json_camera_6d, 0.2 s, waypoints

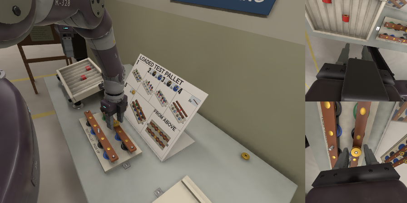R -155 87 634, -12 82 56, 56 -41 72, 46. L -370 -216 670, -11 81 57, 60 51 -61, 40. Base. Camera 514, 11 -81 -57
{"right": {"position": [-0.155, 0.087, 0.634], "rotation": [-0.818, -0.400, 0.413, 0.564, -0.413, 0.715], "gripper": 0.046}, "left": {"position": [-0.370, -0.216, 0.670], "rotation": [0.793, -0.279, 0.542, 0.600, 0.515, -0.612], "gripper": 0.040}, "base": [0.000, 0.000, 0.000]}

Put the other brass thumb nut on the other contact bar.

{"right": {"position": [-0.151, 0.079, 0.626], "rotation": [-0.832, -0.392, 0.393, 0.543, -0.430, 0.721], "gripper": 0.046}, "left": {"position": [-0.370, -0.216, 0.669], "rotation": [0.793, -0.279, 0.542, 0.600, 0.515, -0.612], "gripper": 0.040}, "base": [0.000, 0.000, 0.000]}
